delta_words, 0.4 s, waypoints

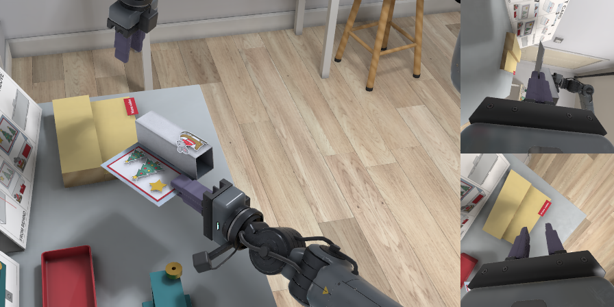R -190 705 1141, -19 97 18, 52 -6 86, 34. L -68 760 805, -74 0 67, 0 -100 0, 2. Camera 911, 1 65 76, 100 -2 0

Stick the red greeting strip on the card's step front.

R left 12 down 74 away 35 tipaway 5 cw 23 tipleft 4 L right 0 tipaway 0 close 1
